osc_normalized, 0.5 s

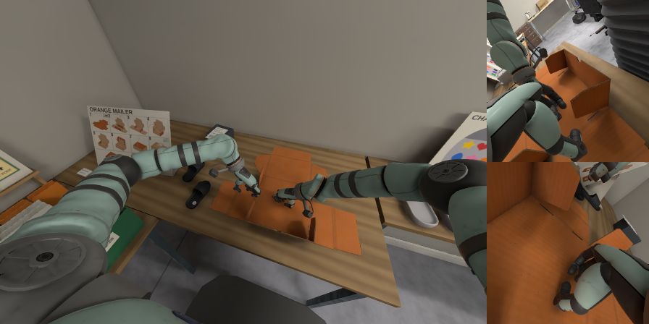R 484 7 816, 0 -1 -100, 25 97 -1, 6, tips 14 26 86, 15 53 87, 5 36 61. L 424 144 911, -15 5 -99, 1 100 5, 24, tips 13 -14 90, 13 -65 91, 5 -36 62. Base. Camera 107 30 1426, 65 25 -71, 33 -94 -2

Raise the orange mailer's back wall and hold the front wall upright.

[0.002, 0.000, -0.001, 0.000, 0.000, 0.000, 0.61, 0.000, 0.000, 0.000, 0.000, 0.000, 0.000, 0.000, 0.000, 0.000, 0.571, -0.096, 0.073, -0.058, -0.246, -0.001, 0.62, 0.005, -0.042, -0.007, 0.003, 0.048, -0.014, 0.000, 0.000, -0.013, 0.000, 0.000, 0.000]
